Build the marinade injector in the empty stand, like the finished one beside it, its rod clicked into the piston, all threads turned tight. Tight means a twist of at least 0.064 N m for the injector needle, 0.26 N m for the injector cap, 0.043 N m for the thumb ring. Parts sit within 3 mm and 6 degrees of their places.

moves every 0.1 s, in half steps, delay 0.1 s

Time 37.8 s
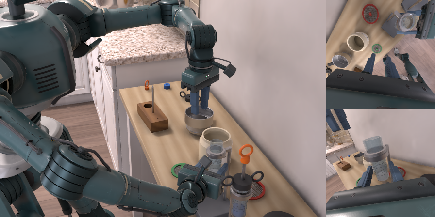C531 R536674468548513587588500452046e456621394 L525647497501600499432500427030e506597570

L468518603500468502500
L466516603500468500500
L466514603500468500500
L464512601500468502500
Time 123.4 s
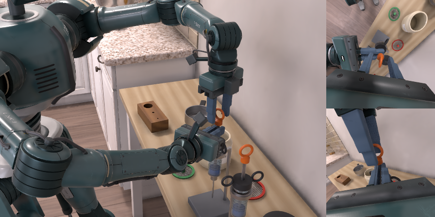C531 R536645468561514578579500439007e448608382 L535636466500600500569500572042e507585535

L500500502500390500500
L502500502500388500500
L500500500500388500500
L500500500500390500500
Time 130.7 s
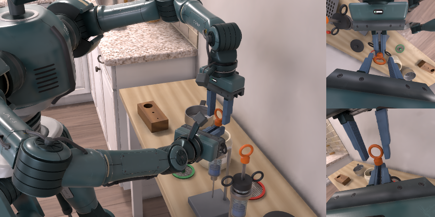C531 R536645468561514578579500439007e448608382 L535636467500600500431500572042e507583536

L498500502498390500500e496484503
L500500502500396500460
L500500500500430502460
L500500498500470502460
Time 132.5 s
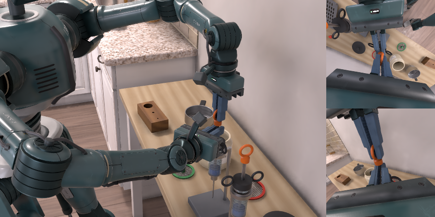C531 R536645468561513578579499439007e448608382 L536636466501600500455501589005e507583536

L496506501500612502500
L496506501502612500500
L496506501502614500500
L496508503502612502500
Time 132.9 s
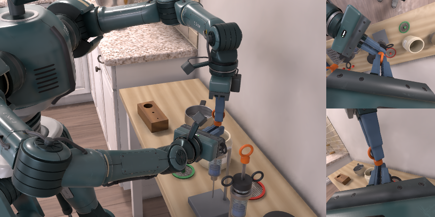C531 R536645468561514578579499439007e448608382 L536636466501600500534500594005e507585536

L496508503502594502500
L499508504502572502500
L499508504502550502500
L499508504502534502500
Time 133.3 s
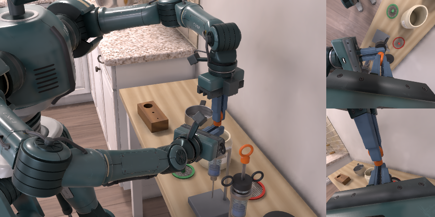C531 R536645468561514578579499439007e448608382 L535636466501600500585500553005e507587536

L499508504502520502500
L499508504502512502500
L499508504502508502500
hold
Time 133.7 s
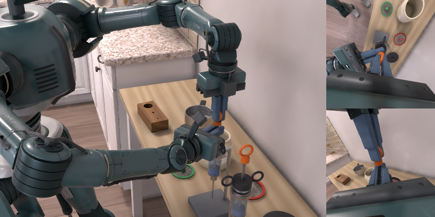C531 R536645468561514578579499439007e448608382 L535636466500600500593500538005e508587535

hold
L499504506
R503500495500500502515 L499502506502502502523
L499500506
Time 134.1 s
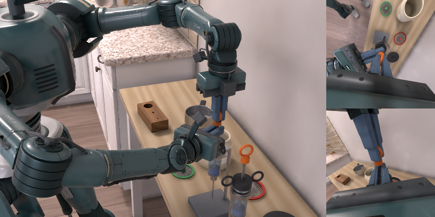C531 R536645468560514578579500439007e448608382 L535636466500600500593500536006e508587535

hold
R498500502 L500500500500500500500
R498500500 L500498500
R487500488 L500486500
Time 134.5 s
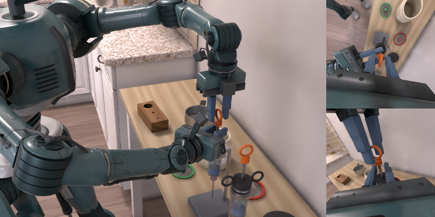C531 R536645468560514578579500439022e448607382 L535636466500600500593500536028e508587536

R476500470 L500470500
R464500452 L500450498
R453500442 L500438498
R451500439 L500432500
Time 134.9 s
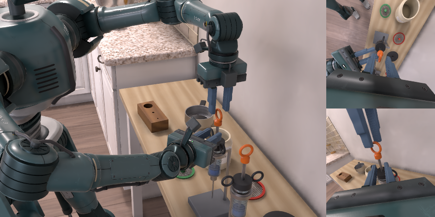C531 R531645460561514578579500439022e444606378 L535629466500600500593500536028e507584535

R453500442 L500434500
R462500453 L500448500
R473500467 L500468500
R487500484 L502484502
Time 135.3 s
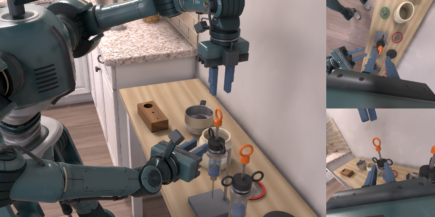C531 R522645449561514578579500439022e433602371 L535616466500600500593500536028e505578533

hold
L500500500
hold
hold
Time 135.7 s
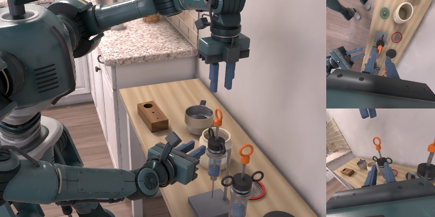C531 R521645448560514578579500439022e431602370 L535615466500600500593500536028e504577533

hold
hold
hold
hold
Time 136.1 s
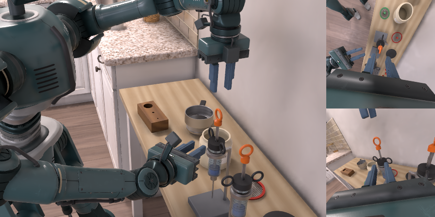C531 R521645448560514578579500439022e431602370 L535615466500600500593500536028e504577533

hold
hold
hold
hold
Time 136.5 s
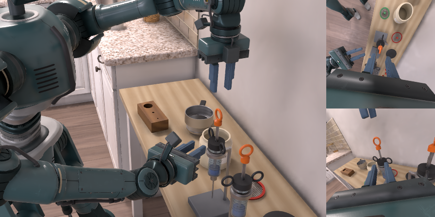C531 R521645448560514578579500439022e431602370 L535615466500600500593500536028e504577533

done
